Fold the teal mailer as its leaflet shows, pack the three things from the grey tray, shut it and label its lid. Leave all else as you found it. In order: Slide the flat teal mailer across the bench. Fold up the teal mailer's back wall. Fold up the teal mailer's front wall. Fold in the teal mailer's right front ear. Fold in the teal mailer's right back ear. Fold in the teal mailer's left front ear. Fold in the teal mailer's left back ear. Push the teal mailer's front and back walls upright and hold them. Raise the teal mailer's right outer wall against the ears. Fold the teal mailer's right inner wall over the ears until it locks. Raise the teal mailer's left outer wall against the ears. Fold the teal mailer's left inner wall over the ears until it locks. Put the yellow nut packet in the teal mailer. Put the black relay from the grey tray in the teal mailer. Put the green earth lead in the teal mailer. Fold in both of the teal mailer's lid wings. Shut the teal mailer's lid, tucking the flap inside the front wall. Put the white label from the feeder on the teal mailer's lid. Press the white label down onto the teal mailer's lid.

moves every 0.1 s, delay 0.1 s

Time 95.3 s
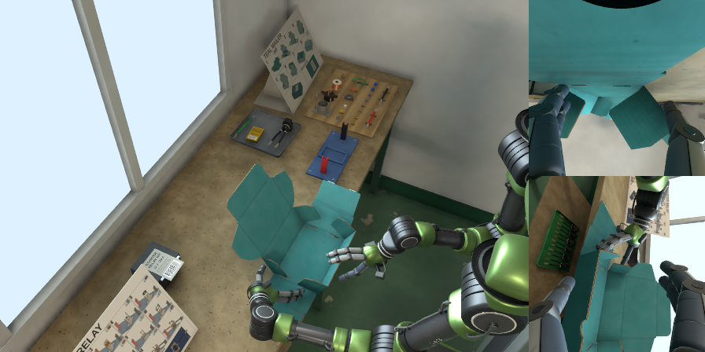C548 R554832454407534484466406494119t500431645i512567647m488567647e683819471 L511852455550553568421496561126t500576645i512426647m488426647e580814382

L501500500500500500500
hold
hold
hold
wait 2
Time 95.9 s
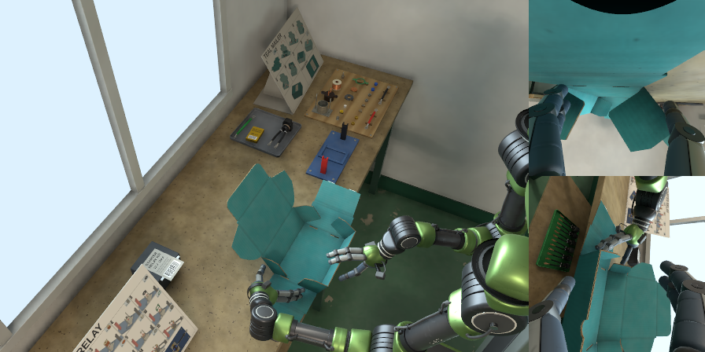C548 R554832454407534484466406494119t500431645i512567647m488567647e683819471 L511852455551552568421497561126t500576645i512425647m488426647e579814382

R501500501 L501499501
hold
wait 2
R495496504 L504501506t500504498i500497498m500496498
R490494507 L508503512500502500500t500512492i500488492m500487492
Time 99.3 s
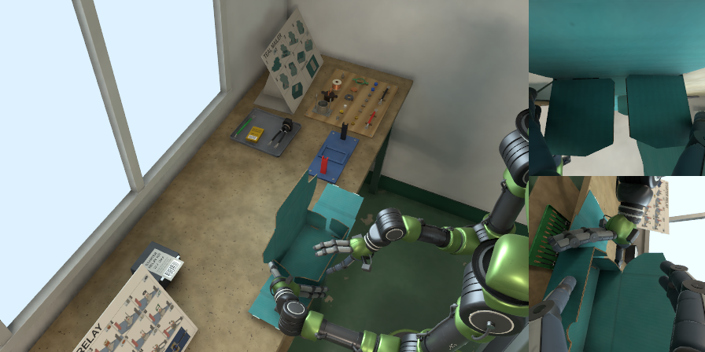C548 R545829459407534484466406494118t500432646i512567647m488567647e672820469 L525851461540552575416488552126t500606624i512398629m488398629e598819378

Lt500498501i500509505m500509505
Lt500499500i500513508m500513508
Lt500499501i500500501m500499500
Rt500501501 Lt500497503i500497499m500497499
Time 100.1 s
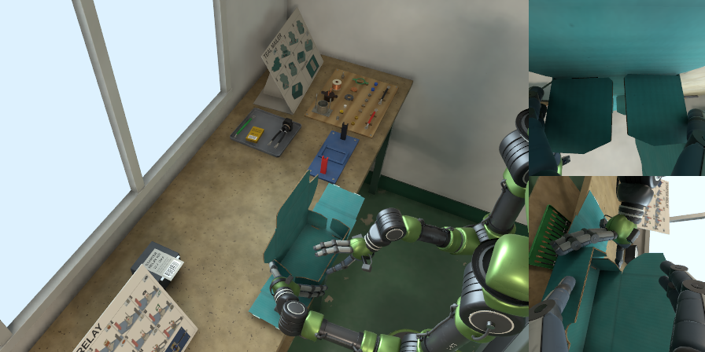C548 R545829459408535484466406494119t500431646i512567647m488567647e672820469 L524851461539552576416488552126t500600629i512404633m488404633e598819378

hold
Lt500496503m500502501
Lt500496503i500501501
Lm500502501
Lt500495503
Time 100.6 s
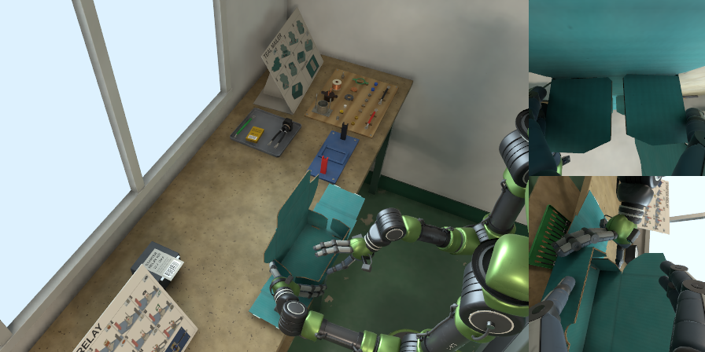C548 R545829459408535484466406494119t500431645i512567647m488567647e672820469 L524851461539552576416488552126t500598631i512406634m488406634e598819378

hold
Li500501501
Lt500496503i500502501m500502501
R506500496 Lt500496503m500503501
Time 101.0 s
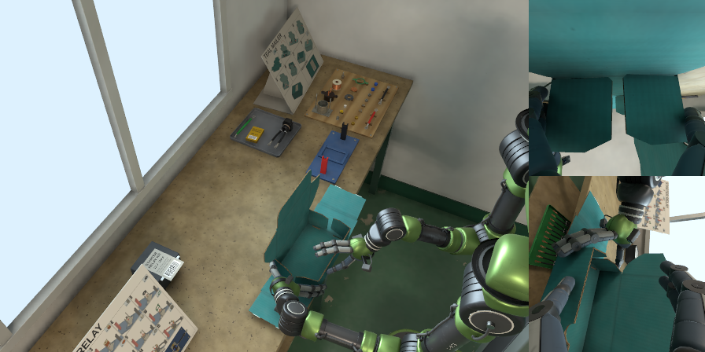C548 R545829459408535484466406494119t500431645i512567647m488567647e672820469 L524851461539552576416488552126t500595632i512407635m488406634e598819378

R518504489500501501500 Li500502501
R527503493501504502500t500509500i500494499m500493499 Lt500494504i500503501m500504502
R530495512502507503500t500512500i500489500m500489500 Lt500494504i500504502m500504503
R527486533502510504500t500511500i500489500m500489500 Li500504502m500505503
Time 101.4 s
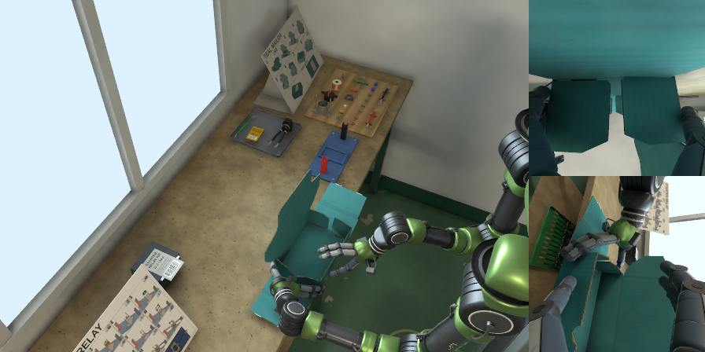C548 R549830456407534486466406495114t500435646i512566647m488565647e677820470 L525852461539552576416488552126t500593634i512410636m488409635e598819378

R524482546503512504500t500511500i500489500m500488500 Lm500505503
R522481550503512504500t500510500i500489500m500489500 Li500504502m500506503
R521481551503512503500t500504500i500497500m500497500 Lm500505503
R520482552502512503500i500499500m500499500 Lt500496502i500504502
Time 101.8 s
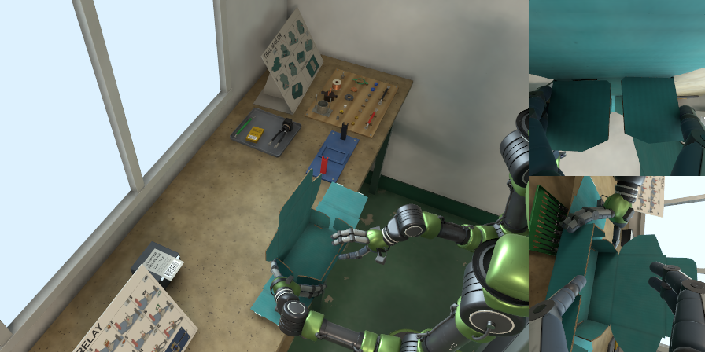C548 R558824470405530499470405496085t500449646i512551647m488551647e687818469 L525851461539552576416488552126t500591635i512412637m488410636e598819378

R518483553502512502500t500503500i500498500m500497500 Lt500495503m500504503
R515487554502512501500t500513499i500490500m500490500 Li500504503m500505503
R512494555501511500500t500500499i500500499m500499500 Lt500494503i500505503m500506503
R507504554500511499500t500498500i500499500m500500499 Lt500493504i500506504m500507504
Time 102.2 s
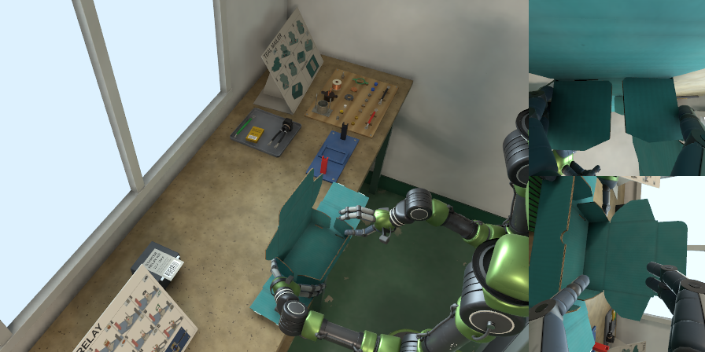C548 R564818489405528513472404498076t500454646i512547647m488546647e691817464 L525851461539552576416488552126t500590636i512413638m488411637e598819378

R500517550498511499500m500502500 Lt500493504i500506503
R493529545496510499500 Lt500493504i500507503m500506503
R487539538495509499500 Lt500492504i500507503m500506503
R487536528495507499500 Lt500495503i500505502
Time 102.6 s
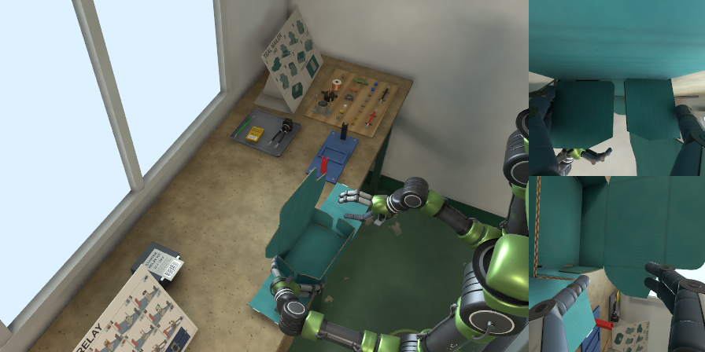C548 R565823507407529524471404503077t500452646i512547647m488546647e685818460 L525851461539552575416488552126t500587637i512416640m488415639e598819378

R492524515497505500500 Lt500506497i500493496m500495497
L501499500i500491496m500493497
hold
Lm500498499
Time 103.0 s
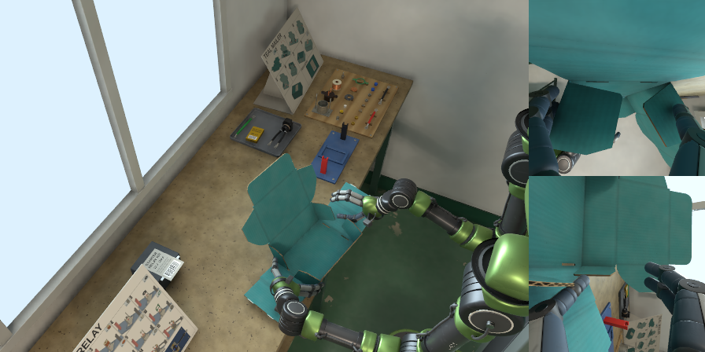C548 R561833515409531528471405509077t500452646i512546647m488546647e681819461 L525852461539552575416488552126t500587638i512415639m488414639e598819378

R501499500
L500499499
L497495492
L494489484
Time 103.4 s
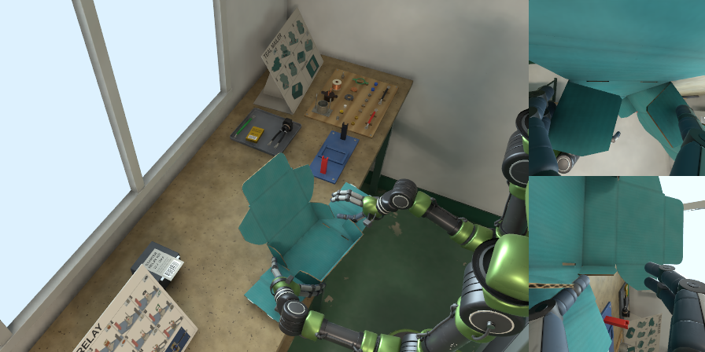C548 R561833515409531529471405509077t500452646i512547647m488546647e681819461 L525851461539552575416488552126t500589637i512412638m488412638e598819378

L492485478
L492484476
L495488483
L497494491
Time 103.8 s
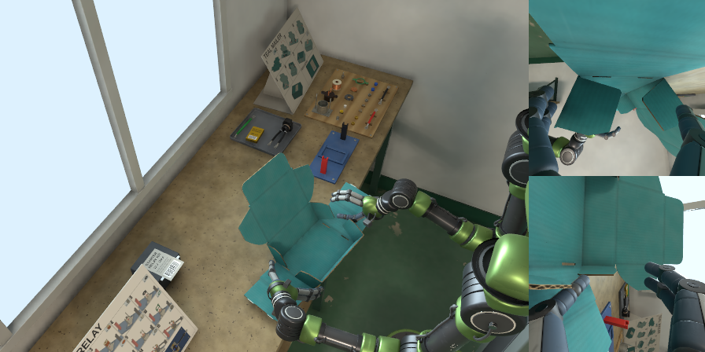C548 R561833515409531529471405509077t500452646i512547647m488546647e681819461 L522847455539552576416488552126t500589637i512412638m488412638e598819377

hold
hold
hold
R501498499 L501498500
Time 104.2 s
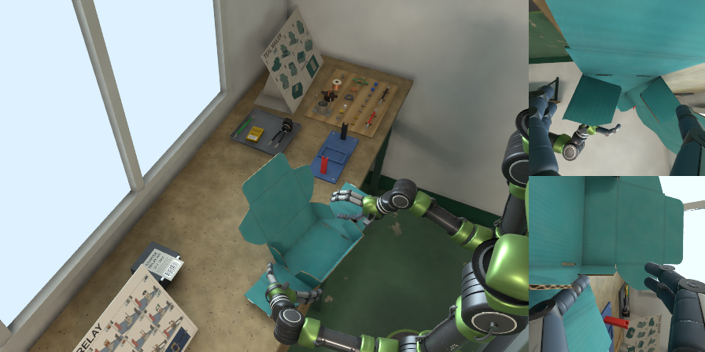C548 R561833515409531529471405509077t500452646i512547647m488546647e681819461 L521846453539552576416488552126t500589637i512412638m488412638e597819377

R501493499e499494500 L501493500e499494500
R501486499e499486500 L501485500e499486500
R501477500e499479501 L501477499e499478500
R501470500e498476501 L502470499e499475500
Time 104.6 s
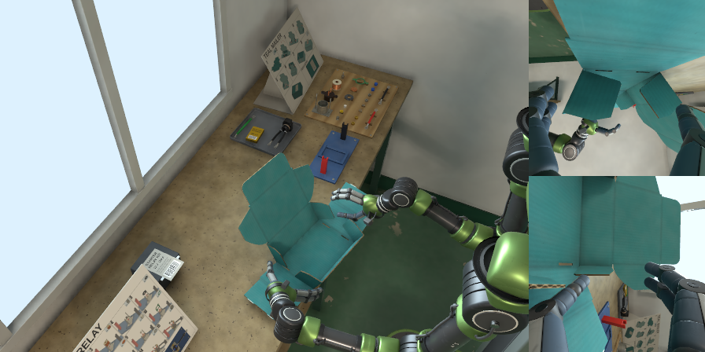C548 R561830515409531529471405509077t500452646i512546647m488546647e681817461 L521843453539552576416488552126t500589637i512412638m488412638e597817377

R501469500e497475501 L501469499e499474500
R501471500e498475501 L501471500e499474500
R501474500e499475501 L501474500e499474500
R500475500e499475500 L501475500e499474500
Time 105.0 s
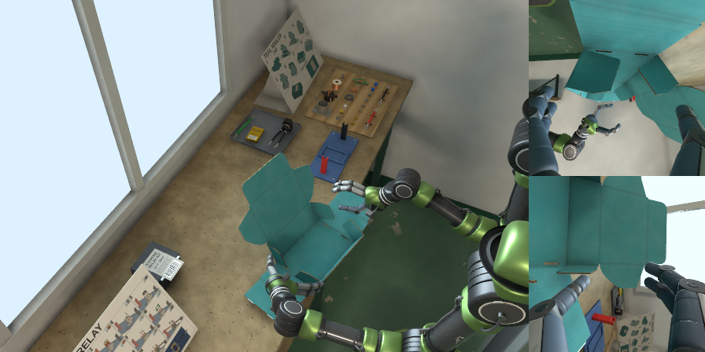C548 R561820515409531529471405509077t500452646i512547647m488546647e681808461 L521833452539552576416488552126t500589637i512412638m488412638e597808377

R501474499e499475501 L501474500e499474500
R501473499e499475501 L501474500e499474500
R501474499e499475500 L501474500e499474500
R501475500e499475500 L501475499e499474500
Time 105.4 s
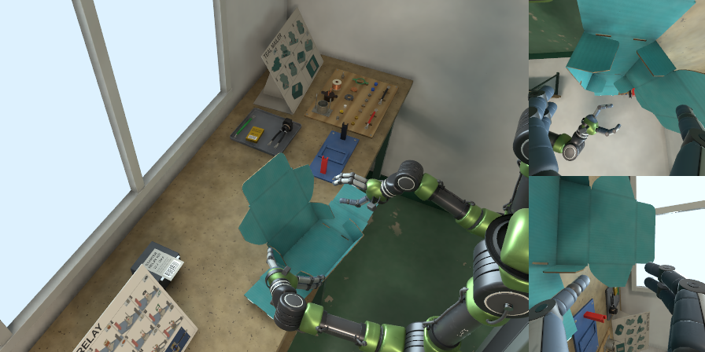C548 R561811515409531529471405509077t500452646i512547647m488546647e681799462 L521824453539552575416488552126t500589637i512412638m488412638e597800377

R501477500e500475500 L501477499e499474500
R501482500e501475500 L501482499e499475500
R501489499 L501489500
hold
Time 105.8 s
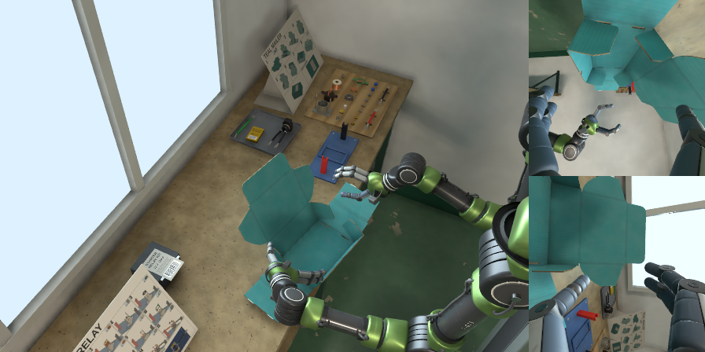C548 R561803515409531529471405509077t500452646i512547647m488546647e681791461 L521816452539552575416488553126t500589637i512412638m488412638e597791377

hold
R501499500
hold
hold
R512509487500498500500
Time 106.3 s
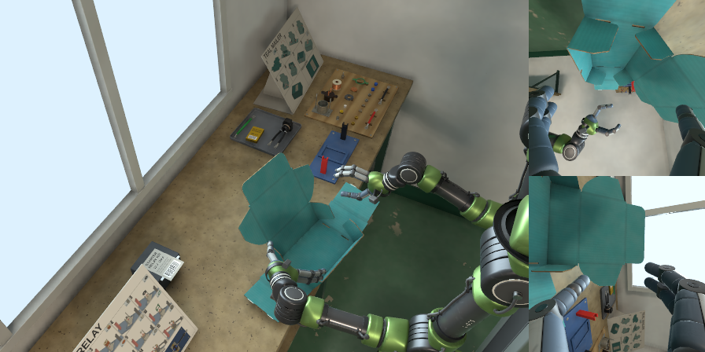C548 R561803515409531529471405509077t500452646i512547647m488546647e681789461 L521816453539552575416488552126t500589637i512412638m488412638e597789377

R524520474500497500500
R533528465500495500500
R535529463499495500500 L501501500501500499500t500504497i500496497m500496497
R535530463499495499500 L498512506505499494500
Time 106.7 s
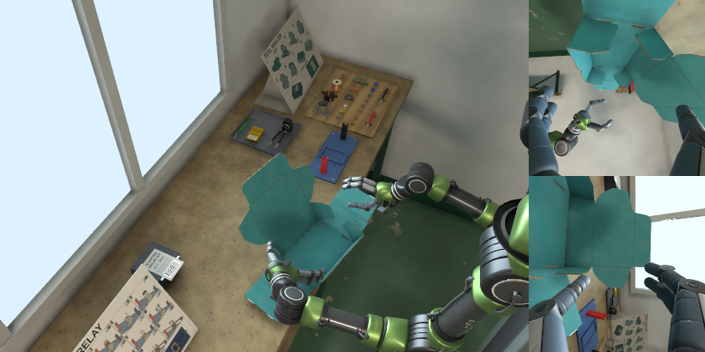C548 R569810506408531525470405508077t500452646i512547647m488546647e690786458 L521816453539552576416488552126t500589637i512412638m488412638e597789377

R533532463499495498500 L494524513509498488500
R529536465499494498500 L491532519511497483500
R524539467498494498500 L491532520511496481500
R513545474499494498500 L492531520510495481500
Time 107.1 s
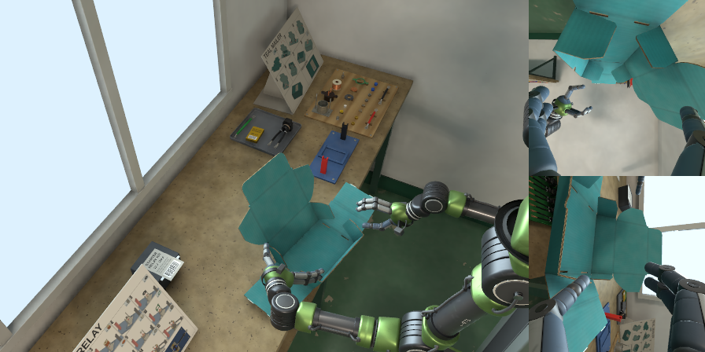C548 R579821493407533519468406507077t500452646i512547647m488546647e705781454 L519824457545538581413495550126t500593634i512408635m488409635e592788379

R501550482500495498500 L494528519509495482500
R488552492501495499500 L496520513506496488500
R480548499501496500500 L499510507
R479533505501497500500 L500503502500499498500
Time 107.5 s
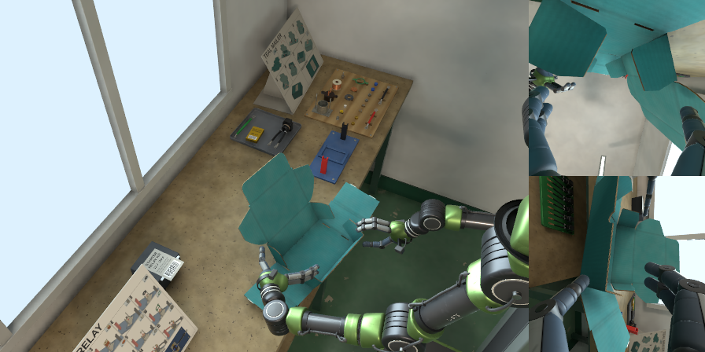C548 R579839488407534513466406505077t500452646i512546647m488546647e706781458 L517832463546521586411508546126t500593634i512408635m488409635e582785382

R483516509500498500500
R486504514500496500500
R487500518500493500500
R487499520500491500500
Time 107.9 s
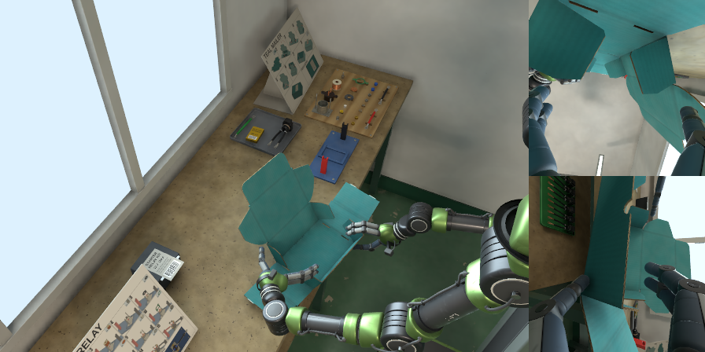C548 R572845491406534509466406503077t500452646i512546647m488546647e697784459 L517833464546521586411509545126t500593634i512408635m488409635e582785383

R486498521500491500500 L501499499
R486498521500491500500
R487499521500490500500
R487499520500490500500
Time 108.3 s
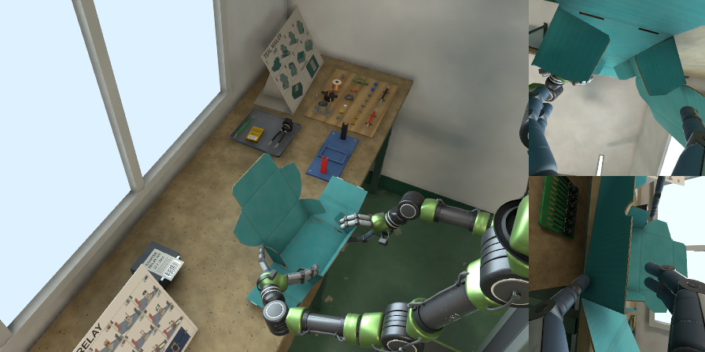C548 R567845498406534499466406500077t500452646i512546647m488546647e688787457 L517833464546521586411509545126t500593634i512408635m488409635e582785383

R488499519500491500500
R492499513500494500500 L501499500
R498499506
R510499496
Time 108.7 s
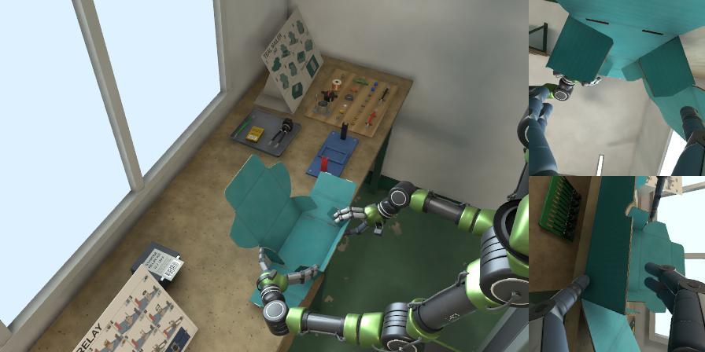C548 R564845504407534489466406497077t500452646i512546647m488546647e678789460 L517833464546521586411509545126t500593634i512408635m488409635e582785383

R522500491499501500500
R526501497494504500500t500504500i500497500m500497500
R523503508487508501500t500509500i500493500m500493500
R518503518482511501500t500503500i500498500m500498500
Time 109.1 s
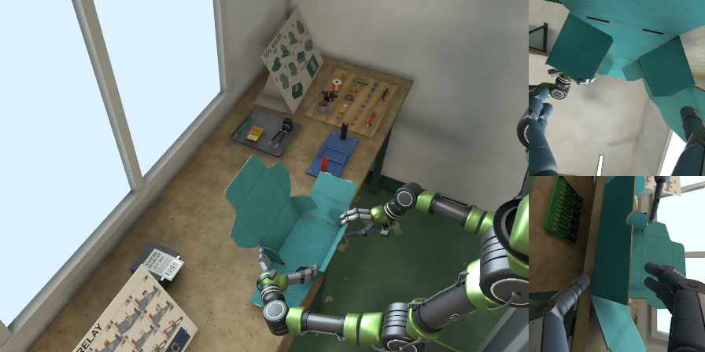C548 R570845503406534490466406501074t500454646i512545647m488545647e682788457 L517833464546521586411509545126t500593634i512408635m488409635e582785383

R516505521480512501500t500509499i500493499m500492499
R516505522480512501500t500498500i500500499m500501500
R516505521480512501500t500499500i500499500m500499500
R517504521480512501500m500501500
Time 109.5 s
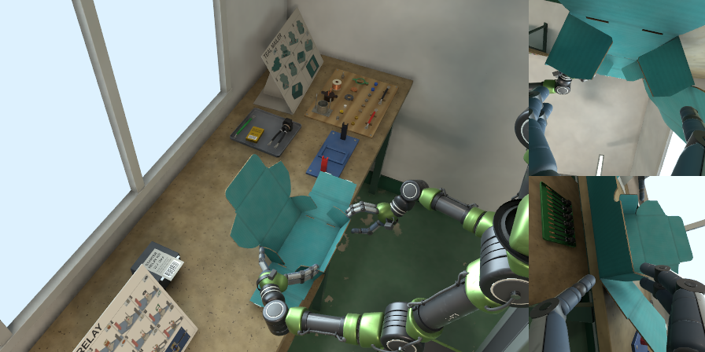C548 R575847510405531496469409528064t500460645i512540646m488540647e679788456 L517833464546521586411509545126t500593634i512408635m488409635e582785383

R517504521480512501500t500501500i500499501m500499500
R517504521480512501500t500501500i500499500
R517504521480512501500
R516504521480512501500t500504500i500497500m500496500
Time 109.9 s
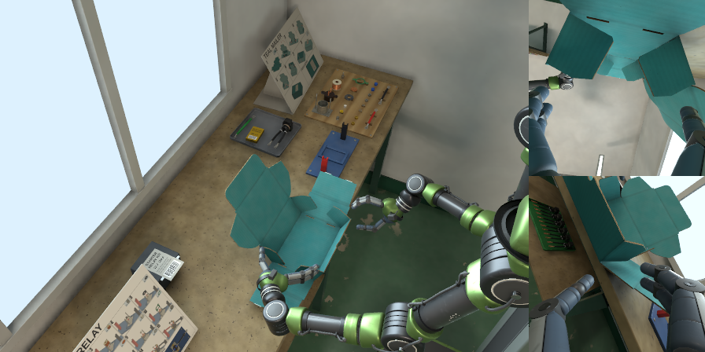C548 R581849517404529502476419553064t500459646i512540647m488540647e674789457 L517833464546521586411509545126t500593634i512408635m488409635e582785383

R517504521480512501500t500503500i500497500m500497500
R516504521480513501500t500506499i500495499m500495499
R517504521480513501500t500502500i500497500m500498500
R516504521480512501500t500504500i500497500m500497500
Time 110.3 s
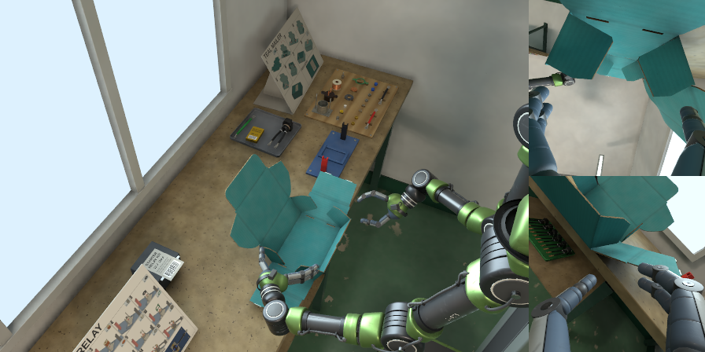C548 R587851525405530510487434574056t500463645i512536646m488536646e670790460 L517833464546521586411509545126t500593634i512408635m488409635e582785383

R516504520481511501500t500499500i500500501m500500501
R511503514487508501500t500499500
hold
hold
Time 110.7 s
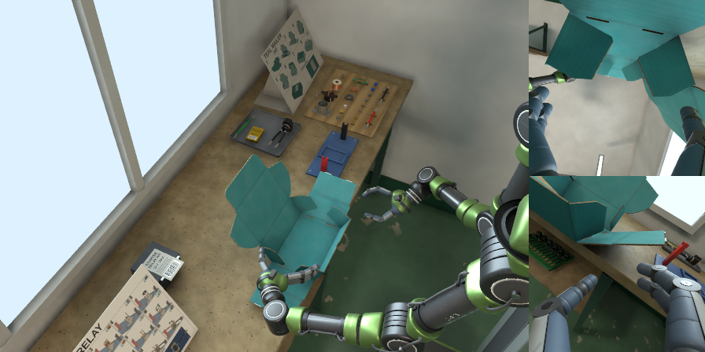C548 R591852532406531515498450587056t500463645i512536647m488536647e668790464 L517833464546521586411509545126t500593634i512408635m488409635e582785383

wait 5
R500499499
hold
hold
hold
L503502509t500503498i500497498m500496498
